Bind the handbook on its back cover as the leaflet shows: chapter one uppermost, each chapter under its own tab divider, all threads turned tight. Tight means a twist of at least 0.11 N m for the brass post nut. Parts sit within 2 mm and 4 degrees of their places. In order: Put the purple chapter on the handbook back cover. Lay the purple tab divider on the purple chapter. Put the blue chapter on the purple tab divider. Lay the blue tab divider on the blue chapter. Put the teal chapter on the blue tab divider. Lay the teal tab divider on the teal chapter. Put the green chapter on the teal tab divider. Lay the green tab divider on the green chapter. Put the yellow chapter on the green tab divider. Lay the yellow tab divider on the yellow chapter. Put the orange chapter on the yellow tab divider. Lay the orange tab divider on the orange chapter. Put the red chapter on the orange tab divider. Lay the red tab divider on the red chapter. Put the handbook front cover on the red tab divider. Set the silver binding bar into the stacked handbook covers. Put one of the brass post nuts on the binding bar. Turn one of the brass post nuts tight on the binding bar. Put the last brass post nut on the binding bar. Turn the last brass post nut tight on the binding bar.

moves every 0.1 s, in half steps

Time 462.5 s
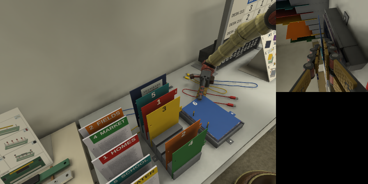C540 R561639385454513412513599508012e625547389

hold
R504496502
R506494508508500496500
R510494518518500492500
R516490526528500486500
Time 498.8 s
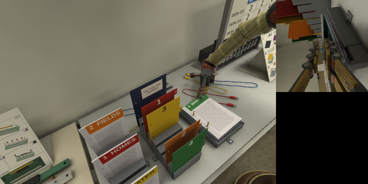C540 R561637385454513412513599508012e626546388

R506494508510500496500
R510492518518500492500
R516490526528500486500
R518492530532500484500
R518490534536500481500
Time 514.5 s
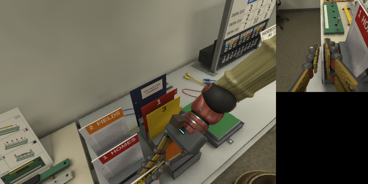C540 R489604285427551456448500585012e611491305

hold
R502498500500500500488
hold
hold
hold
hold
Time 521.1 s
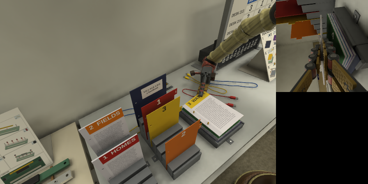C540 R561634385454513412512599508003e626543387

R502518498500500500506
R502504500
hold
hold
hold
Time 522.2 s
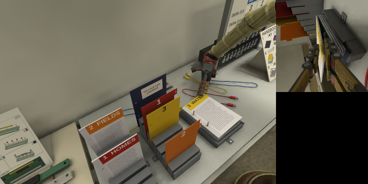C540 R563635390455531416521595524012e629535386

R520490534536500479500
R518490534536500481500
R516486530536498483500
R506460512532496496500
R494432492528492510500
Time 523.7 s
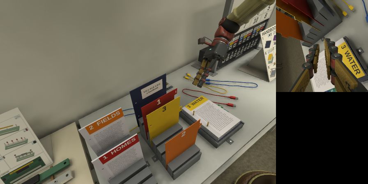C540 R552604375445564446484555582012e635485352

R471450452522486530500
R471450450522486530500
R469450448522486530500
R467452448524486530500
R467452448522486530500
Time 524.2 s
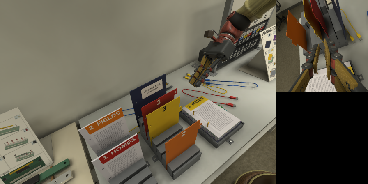C540 R543592362435559452462529588012e638477339

R465454449522486528500
R459458445522486528500
R451466441522488528500
R445488443516492522500
R443512449508494514500
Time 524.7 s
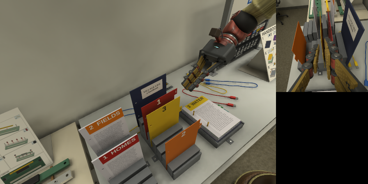C540 R531584348427553456449502586012e639474329

R445526461
R454528471500500502500
R466524478
R476518480
R480514484
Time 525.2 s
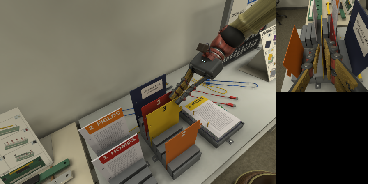C540 R519591341427552455448500585012e630479329

R484510488
R490504494
R500502496
R504498498
hold
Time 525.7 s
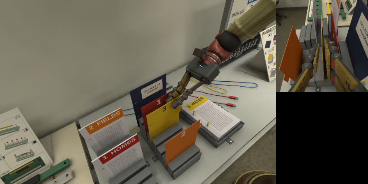C540 R517593339427551456448500586012e628481329

hold
R502496500500500500488
hold
hold
hold
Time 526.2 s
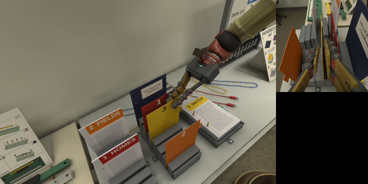C540 R517593339427552456448500586012e628481329

hold
hold
hold
hold
hold
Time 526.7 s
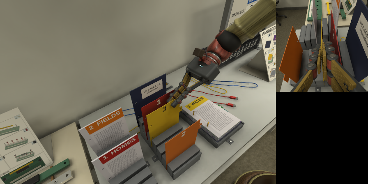C540 R517593339427552456448500586001e628481329

hold
R510488502
R520474508
R532454516
R540438523
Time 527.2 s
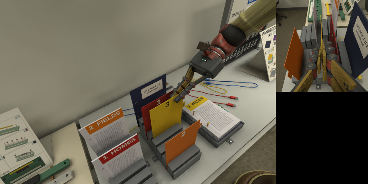C540 R521587341426551456449500586000e632478328

R550426529
R556416533
R565428539494500496500
R571456547482500488500
R573492551472500480500
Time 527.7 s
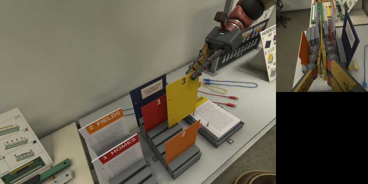C540 R536572351429552453449508586000e644469327

R565516551468502476500
R557528545468502476500
R553534539468502476500
R549534537468504476500
R545536535468504476500
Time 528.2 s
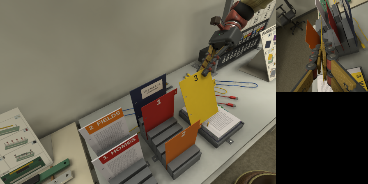C540 R548579361437550441455539581000e641474340

R536538533468504478500
R528538532468502478500
R522540530468502478500
R518540526468504476500
R516540526468504476500
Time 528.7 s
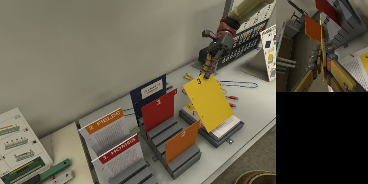C540 R555590369445544429468568566000e636486356

R516538524468504478500
R514538524470504478500
R512540524470504478500
R512542524468504478500
R510542524468504478500
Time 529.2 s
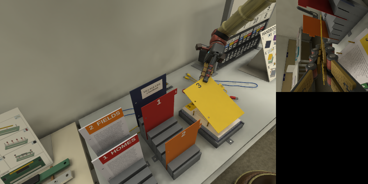C540 R558602376451531419488590542000e631502370

R510544524468504478500
R510544524470504478500
R510546522470504478500
R510544520472504480500
R508546518476502484500
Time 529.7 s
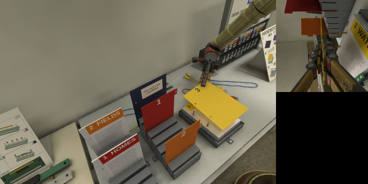C540 R560614383454518413506598517000e628521381

R506546514482502488500
R504544510486502490500
R504538504492502494500
R504534502496502498500
R502526500
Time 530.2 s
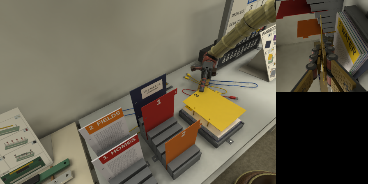C540 R561625385454512412512599507000e627536386

R502518498
hold
R502500498
hold
hold
R502498500
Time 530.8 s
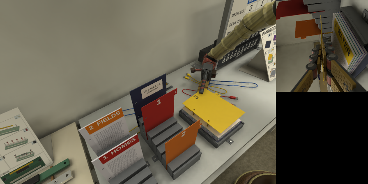C540 R561627385454513412512599508000e627538386

R502500502
R502506502
R502512500
R504514498
R502512498
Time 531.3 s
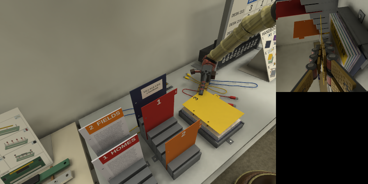C540 R561630385454512412512599507000e627541387

R502512498
R502512500
hold
R502502500
hold
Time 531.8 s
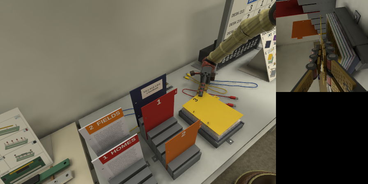C540 R561633385454512412512599507001e626544387

R502498498
hold
R502502498
R502512498502500498500
R502516498502500498510
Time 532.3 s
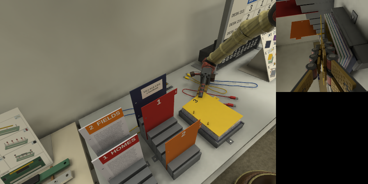C540 R561635385454512412512599507000e626545387

R502506500500500500506
R502498500500500500500
Re506518492
hold
hold
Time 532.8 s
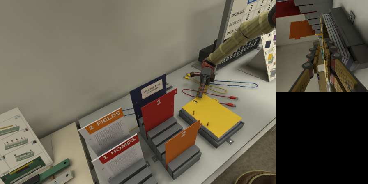C540 R561635385454513412513599508011e627546387

R504498502506500498500
R510496512514500494500
R514492522524500488500
R518490530530500484500
R518490532534500482500
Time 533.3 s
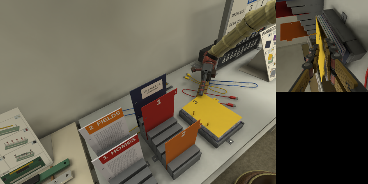C540 R563635390455531416521595524012e628537386

R520490534536500481500
R518490534536500481500
R518490532536498481500
R510474522532498488500
R496440506526496498500
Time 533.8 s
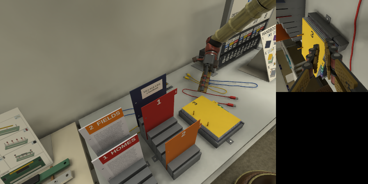C540 R567631397461559429533581549012e631519381

R478414484522492508500
R461404465520488516500
R449410447518488520500
R443416441518488522500
R441422437520486524500
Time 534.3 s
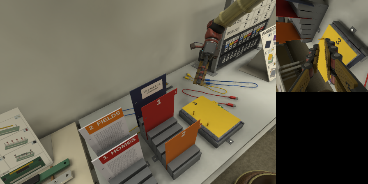C540 R555610387458565437516574566012e630498366

R441424437520486526500
R439426435520486526500
R439426435520486524500
R437426437520486524500
R437428437520488526500
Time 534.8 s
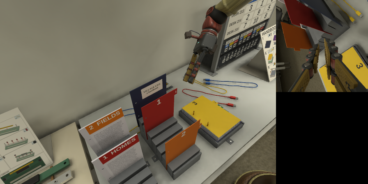C540 R538592370452567444492561579012e630483349

R433430437520488526500
R433432435520486526500
R427436437520486526500
R421442441520488526500
R415448443520488524500
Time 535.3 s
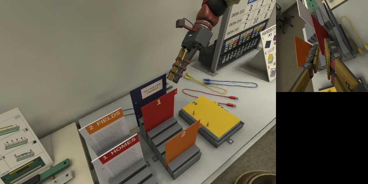C540 R519577354443566450472541587012e629475335

R411456445520488524500
R407462449520488526500
R403466451520488526500
R401470451520488526500
R401476449518488524500
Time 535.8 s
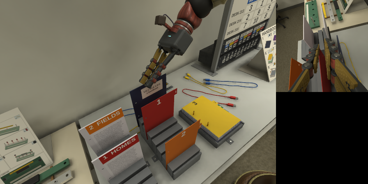C540 R494569341436562455455517588012e622476327

R401488451518490524500
R401498451518490522500
R413520455514492518500
R431540463508496512500
R454556475504500508500
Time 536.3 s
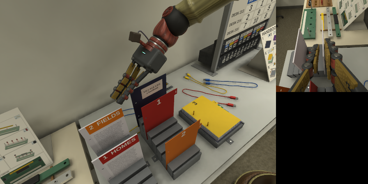C540 R471574330431558457448501585012e609485324

R470554482
R480546486
R484538488
R488532490
R492528492
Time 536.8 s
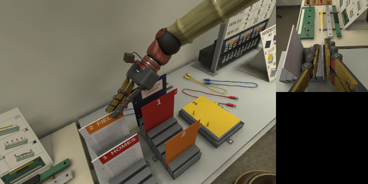C540 R466585327430557458448500585012e602493323

R496518496
R500504498
Re494528502
Re496528502
hold
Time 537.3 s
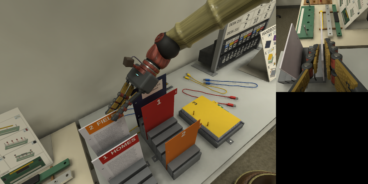C540 R465587326430557458448499586012e601496323

hold
R502498500500500500488
hold
hold
hold
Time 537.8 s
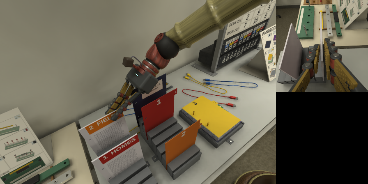C540 R465587326430557458448499586007e601496323

hold
hold
hold
hold
R504492500
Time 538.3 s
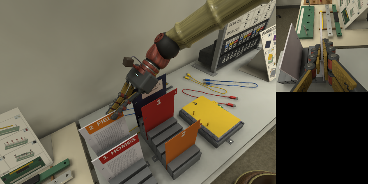C540 R465587326430557458448500586003e601496323

R508476502
R512454504
R518430508
R522416510
R524400516498500500500
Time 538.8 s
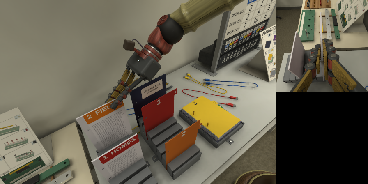C540 R468573328430557458449499586003e606489323

R528396524496500498500
R535396539492500494500
R539402551488500490500
R543410563484500488500
R545418569480500488500
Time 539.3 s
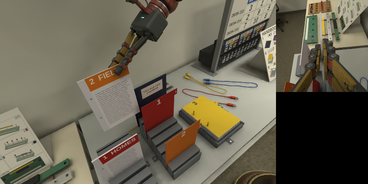C540 R477549340433558453449511586003e614479326

R551426575478502486500
R557432577476502482500
R567444571472502480500
R575462565468502478500
R583488555468504478500
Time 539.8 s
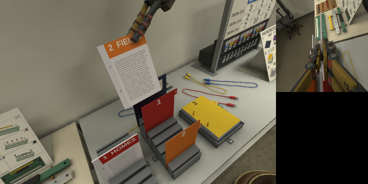C540 R492536358442556441456539581003e618478337

R589512545468502476500
R592532533466502476500
R594546529466502476500
R594556527468502478500
R596562525468502478500
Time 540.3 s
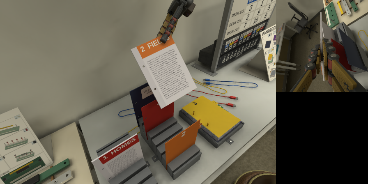C540 R515546367450548428468567567003e623480346

R594568523468502476500
R592572523468502476500
R588576523470500478500
R586578521470500480500
R580580523472502480500
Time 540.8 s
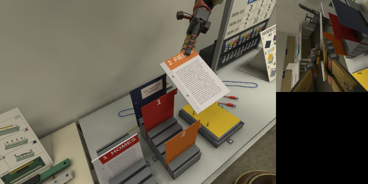C540 R537565373456536418484587547003e626488357

R576584523472502480500
R570590523472502480500
R562594523474502482500
R552598523476502482500
R546600521478502482500
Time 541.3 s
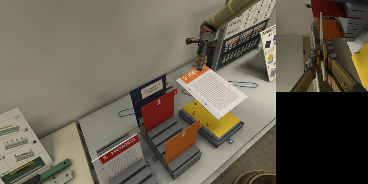C540 R552589379459524412500597526003e627504371

R542600521478502484500
R538600519480502486500
R532594518484502488500
R524586514486502490500
R518572510490502494500
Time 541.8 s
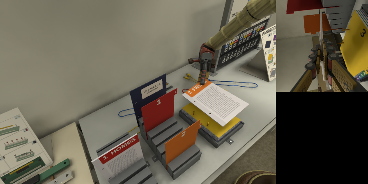C540 R560614384460514409511599510003e626527382

R514560506494502496500
R508546504496502496500
R506538502
R504530500
R502524498
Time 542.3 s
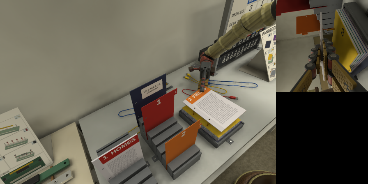C540 R561626385460512409513599508003e625539386

R502512498
Re500532496
hold
hold
hold
R504498496
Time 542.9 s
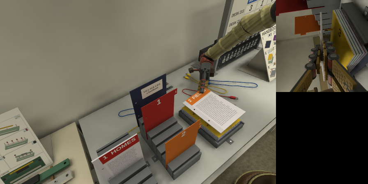C540 R561627385460512409513599508003e626541385

R504500494498500500500
R504502494
R502506498
R502510500
R502512498
